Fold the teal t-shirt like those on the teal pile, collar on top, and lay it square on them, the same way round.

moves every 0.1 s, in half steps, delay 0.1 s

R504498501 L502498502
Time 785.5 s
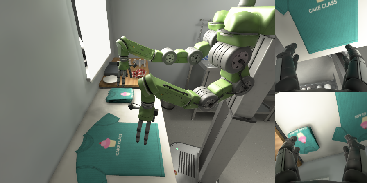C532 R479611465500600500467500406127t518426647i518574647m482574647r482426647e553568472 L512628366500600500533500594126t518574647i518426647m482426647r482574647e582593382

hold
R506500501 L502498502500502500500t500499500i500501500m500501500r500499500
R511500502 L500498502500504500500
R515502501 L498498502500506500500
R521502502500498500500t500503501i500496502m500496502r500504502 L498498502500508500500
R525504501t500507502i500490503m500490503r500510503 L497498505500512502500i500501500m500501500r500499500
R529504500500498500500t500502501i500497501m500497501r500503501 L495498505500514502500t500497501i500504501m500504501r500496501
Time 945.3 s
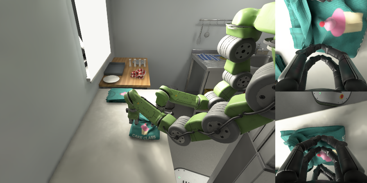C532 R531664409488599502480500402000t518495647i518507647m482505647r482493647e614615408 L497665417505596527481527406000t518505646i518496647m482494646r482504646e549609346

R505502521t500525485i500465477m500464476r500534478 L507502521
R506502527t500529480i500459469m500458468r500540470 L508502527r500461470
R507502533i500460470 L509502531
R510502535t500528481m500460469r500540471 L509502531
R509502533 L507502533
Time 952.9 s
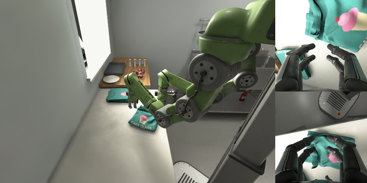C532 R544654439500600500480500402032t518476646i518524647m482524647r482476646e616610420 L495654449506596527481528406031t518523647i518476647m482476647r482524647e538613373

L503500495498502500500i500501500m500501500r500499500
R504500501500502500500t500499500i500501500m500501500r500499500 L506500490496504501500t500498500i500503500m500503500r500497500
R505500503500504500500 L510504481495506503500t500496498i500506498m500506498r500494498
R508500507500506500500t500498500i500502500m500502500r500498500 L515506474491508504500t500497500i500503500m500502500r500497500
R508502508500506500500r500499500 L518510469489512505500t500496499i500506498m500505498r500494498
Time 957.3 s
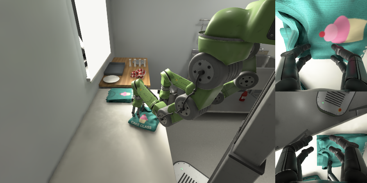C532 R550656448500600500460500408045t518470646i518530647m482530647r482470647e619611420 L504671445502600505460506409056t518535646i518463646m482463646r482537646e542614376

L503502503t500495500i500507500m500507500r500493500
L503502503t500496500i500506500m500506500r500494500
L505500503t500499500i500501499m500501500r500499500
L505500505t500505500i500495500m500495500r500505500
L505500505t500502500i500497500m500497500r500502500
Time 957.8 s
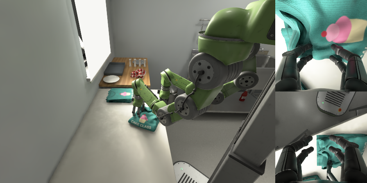C532 R550656448500600500460500408045t518470646i518530647m482530647r482470647e619611420 L504671446502600505460506408053t518535646i518466646m482466646r482535646e542614377

L506500507t500507501i500493501m500493501r500507501
L505500505t500503501i500496501m500498501r500504501
L505500505t500509500i500490500m500493500r500510500
L505502505t500504500i500494500m500498500r500505500
L503502505t500510499i500489499m500493500r500510499
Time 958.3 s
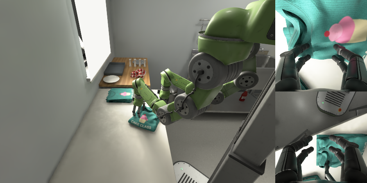C532 R550656448500600500460500408045t518470646i518530647m482530647r482470647e619611420 L505671448502600505460506409067t518542647i518459647m482460647r482542647e542613378

L503500505t500506500i500493500m500497500r500506500
L505500503t500511499i500489499m500492500r500511499
L505500503t500507500i500496500m500495500r500506500
L503500503t500510500i500494500m500490500r500509500
L503500503t500506500i500499500m500495500r500505500
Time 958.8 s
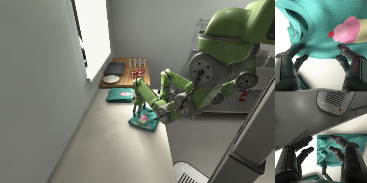C532 R550656448500600500460500408045t518470646i518530647m482530647r482470647e619611420 L506671450502600505460506408089t518553646i518448646m482452647r482553646e542613379

L503500503t500509499i500497500m500493500r500508499
L503500503t500506499i500499500r500504499
L503500503t500509499i500495500m500491499r500507499
L503500503t500504500i500496500m500496500r500503500
L503500505t500507500i500492500m500494500r500506500
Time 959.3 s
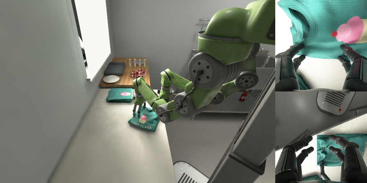C532 R550656448500600500460500408045t518470646i518530647m482530647r482470647e620611420 L506671451502600505460506408099t518561646i518445647m482444647r482561646e541612380

L505500505i500492500m500497500r500503500
Lr500501501
L502500500t500502500i500494499
Lt500501500r500498501
Lt500496501i500499500m500503501r500496501
Lt500490501i500508501m500510501r500489502
Lt500484501i500517501m500518501r500481502
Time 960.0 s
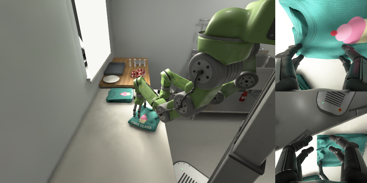C532 R550656448500600500460500408045t518470646i518530647m482530647r482470647e619611420 L507671452502600505460505409105t518562647i518441647m482441647r482562647e541612381

Lt500483501i500521500m500522500r500477501
Lt500488500i500513500m500513500r500486500
Lt500491500i500507499m500507499r500492499
Lt500493499i500503499m500503499r500497498
hold
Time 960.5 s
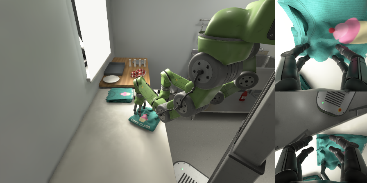C532 R550656448500600500460500408045t518470646i518530647m482530647r482470647e619611420 L507671452502600505460505409069t518546647i518460648m482462647r482541648e541612381

Lt500494499
Lt500494500i500502500m500502500r500498500
Lr500499500
Lt500496500
Lt500497500r500499500
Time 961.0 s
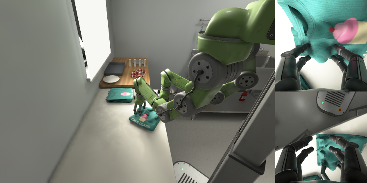C532 R550656448500600500460500408045t518470646i518530647m482530647r482470647e619611420 L507671452502600505460506409059t518539646i518463647m482464647r482538647e541612380

hold
hold
hold
hold
Lr500501500
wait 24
L502496500
L502492500i500500499
L502486498t500504501i500495500m500495501r500505501
L500480498t500501500i500498500m500497500r500501500
L500472500t500507500i500492500m500491500r500506500
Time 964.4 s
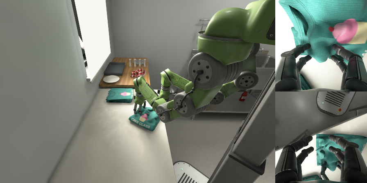C532 R550656448500600500460500408045t518470646i518530647m482530647r482470647e619611420 L507670452502600505460506409058t518537647i518463647m482464647r482539647e541612380

L502468500t500502500i500498500m500497500r500501500
L502468500t500507500i500493500m500492500r500507500
L500472500t500502500i500498500m500498500r500502500
L498476502498500500500t500507500i500493500m500493500r500507500
L499480506t500501500i500498500m500499500r500501500
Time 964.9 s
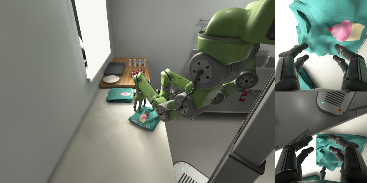C532 R550656448500600500460500408045t518470646i518530647m482530647r482470647e620611420 L507662452502600506460506409073t518545647i518456647m482455647r482545647e541611381

L499482515496500501500
L496480521t500497500i500503500r500498500
L494482528497500503500t500495500i500504500m500504500r500496500
L492484530t500493500i500507500m500507500r500493500
L492486537496500501500t500496500i500505500m500510500r500495500
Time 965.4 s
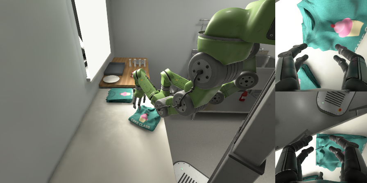C532 R550656448500600500460500408045t518470646i518530647m482530647r482470647e620611420 L506658456501600503460503408073t518544647i518455647m482455647r482545647e539607386

L492488539496500501500t500496500i500506500m500506500r500494500
L492492537t500495500i500505500m500505500r500495500
L494494528i500505500m500505500r500495500
L496496519500500502500t500495500i500505500m500505500r500495500
L498496511t500495500i500505500r500495500
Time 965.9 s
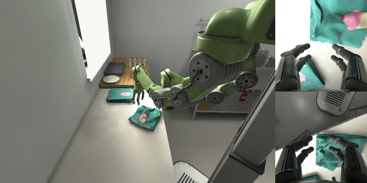C532 R550656448500600500460500408045t518470646i518530647m482530647r482470647e620611420 L503656466501600500460500408057t518536647i518463647m482464647r482537647e536600396

L499498504t500492499i500511498m500510498r500489498
Lt500498500i500502500m500501500r500498500
hold
Lm500497500
Rt500499500r500499500 Lt500501500i500499500r500501500
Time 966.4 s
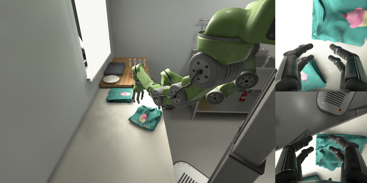C532 R550656448500600500460500408045t518470646i518530647m482530647r482470647e620611420 L503656467500600500460500408045t518531647i518470647m482470647r482531647e536599397

R500500498 L502498498500498500500
R499502496t500498500i500502500m500502500r500498500 L503498495500494500500r500499500
R496506491498502500500 L505500495500488500500
R494508489t500498500i500503500m500503500r500497500 L507502492500480500500t500499500i500501500r500499500
R491510486497504503500t500498500i500503500 L508504490500474500500t500495499i500506499m500506499r500494499
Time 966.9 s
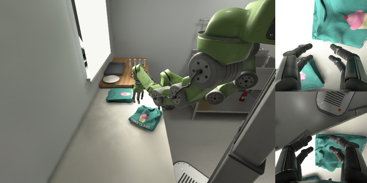C532 R549657447500600499459499409048t518468646i518532647m482532647r482468647e619612420 L503656467500600500466500406047t518532647i518469647m482469646r482531647e536599397

R490514484497504503500t500498500m500503500r500497500 L508506488500468500500t500498500i500502500m500502500r500498500
R492518483495506503500t500497500i500503500m500503500r500497500 L508506490500466500500t500497499i500504499m500504499r500495499
R493518487495506503500 L506510490500466500500t500501500i500500501m500499500r500500501
R494518491495504503500t500496500i500504500m500504500r500496500 L507512492500466500500t500500501m500500501r500501500
R496518491497504503500i500503500m500503500r500497500 L505514493500466500500t500501500m500499501r500501500
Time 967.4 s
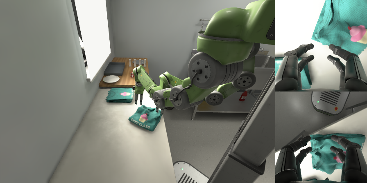C532 R546662443497600495455494411056t518464646i518536647m482536647r482464647e619614420 L505658465500600500497500400041t518529646i518472647m482472646r482527647e537601395

R496518493497504503500t500496500i500504500m500504500r500496500 L503514495500468500500t500496500i500506499m500505500r500494499
R499520496497504503500 L501516496500474500500t500499500i500500499m500501500r500499500
R502522498 L502520498500484500500r500501500
R502522498 L502522498
R502522498 L502526498
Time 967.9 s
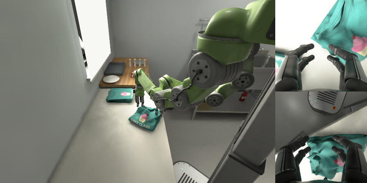C532 R546667443496600492453491412063t518460646i518539647m482539647r482461647e620615420 L505663464500600500516500401038t518527647i518473646m482473646r482527646e538602394

R500522498 L502532498
R502520500 L502530498
R500514500 L502524498
R502510500 L502514500
R502506498 L502508500
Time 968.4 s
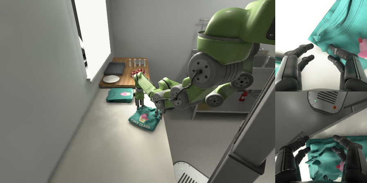C532 R546672443496600492453491412063t518460646i518539647m482540647r482461646e620617420 L505670464500600499515499401040t518528647i518472646m482473646r482528646e538603394

L502504498
hold
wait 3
R502502498m500500499 Lt500497499i500502500m500502500r500498500
L501500496t500494499i500507499m500507499r500493499
Rr500499501 Lt500484495i500522493m500523493r500477493
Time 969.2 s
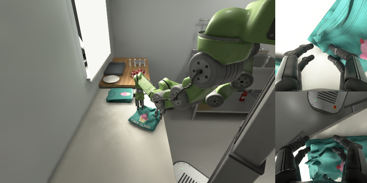C532 R546672443495600493453491412063t518460646i518539647m482540646r482461646e620617420 L505671464500600500515500401038t518526646i518473646m482473646r482527646e538603394

L501500496t500474489i500536484m500536483r500464483
L501498496t500472487i500537480m500538479r500462479
Rm500500501 L503498493t500479491i500526487m500526486r500474486
Lt500482492i500522489m500522488r500478489
Rr500499500 L501500494t500482492i500524488m500523488r500477488
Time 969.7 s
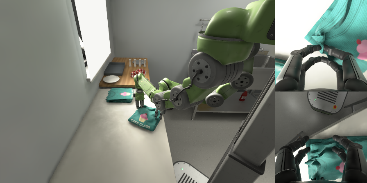C532 R546672443495600493453492412063t518460646i518539647m482540646r482461647e620617420 L505671463500600500515500401000t518509641i518494639m482495639r482505639e538604393

L501500496t500480489i500526485m500526485r500475485
L501500494t500479489r500474485
Lt500478488i500527483m500527483r500473483
L501498496i500528483
L503500495t500478488m500528482r500472482
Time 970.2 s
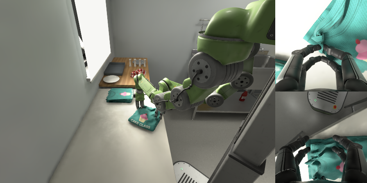C532 R546672443495600493453492412063t518460646i518539647m482540647r482460647e620617420 L506671462500600500515500401000t518509643i518493641m482495642r482505641e538604392

L503500493t500477487
Li500529482
Lm500529481
Li500530482r500471482
hold
Lr500471481
Lt500476486i500530481
Rr500498500 Lr500471480
hold
hold
Rr500499501
Lm500530480
hold
hold
hold
Rm500501500
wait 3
Rr500498500
hold
hold
L502494500
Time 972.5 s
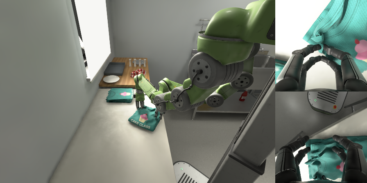C532 R546672443495600493453492412063t518460646i518539647m482540647r482460647e620617420 L506671461500600500515500401000t518509644i518493642m482495642r482505642e538605391

L502488502
L503480505
Rm500500501 L506472507
L506466507
L507464503
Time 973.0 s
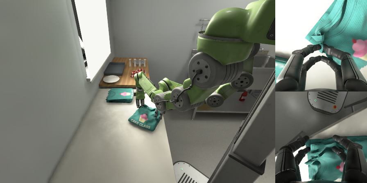C532 R546672443495600493453492412063t518460646i518539647m482540647r482460646e620617420 L506667462500600500515500401000t518509644i518493642m482495642r482505642e539604392

L504466499e500500502
L503466497e500502502
Rm500500499 L503466495e498500498
L501466494e498494498
L501474494e498496498
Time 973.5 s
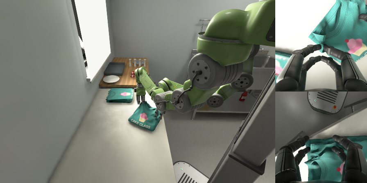C532 R546672443495600493453491412063t518460646i518539647m482539647r482460646e620617420 L507657462500600500515500401000t518509644i518493642m482495642r482505642e539604392

L501484494
hold
L502496498
hold
Rr500499501
hold
Rm500501501
L500498500
Rr500499500
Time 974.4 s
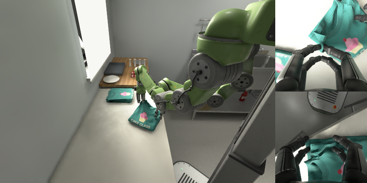C532 R546672443495600493453492412063t518460646i518539647m482540647r482460647e620617420 L507655461500600500515500401000t518509644i518493642m482495642r482505642e539604392

hold
L502500500
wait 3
L500500500
L498504502
L495510505
Rm500500499 L493514508
